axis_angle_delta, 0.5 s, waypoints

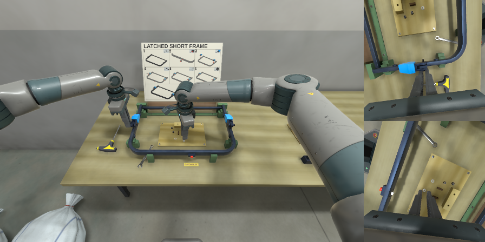R 618 -12 48, 0 0 -100, 97 26 0, 16. L 659 271 90, 0 -1 -100, -100 -1 0, 7. Base. Head 0 45. Camera 138 1 637, 70 0 -71, 0 -100 0

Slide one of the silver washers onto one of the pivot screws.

right position: -0.1 0.1 -3.3
left position: -0.1 0.0 0.0; rotation: 0.25 0.76 -0.60 0.3; gripper: 0.0
